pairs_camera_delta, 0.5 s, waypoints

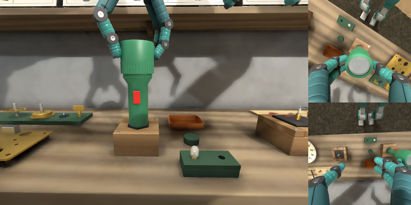R 160 -161 201, -1 97 24, -100 -1 0, 69, tips 0 -44 146, 12 42 146, -12 42 146. L -32 -93 243, 0 97 24, -90 10 -43, 51, tips 0 34 145, 12 -34 146, -12 -34 146. Base. Head 0 14. Camera 154, 0 -97 -24

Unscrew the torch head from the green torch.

R: position x=+0 y=-1 z=+0 rotation rx=-0.4 ry=-0.1 rz=+0.2 grip=+1 thumb thumb_x=+0 thumb_y=+0 thumb_z=+0 index index_x=+0 index_y=+0 index_z=+0 middle middle_x=+0 middle_y=+0 middle_z=+0 | L: position x=+0 y=-1 z=+0 rotation rx=+0.5 ry=-59.0 rz=-14.6 grip=-15 thumb thumb_x=+0 thumb_y=-23 thumb_z=-6 index index_x=+0 index_y=+19 index_z=-4 middle middle_x=+0 middle_y=+18 middle_z=-3 | base forward=+0 left=+0 turn_left=+0.0
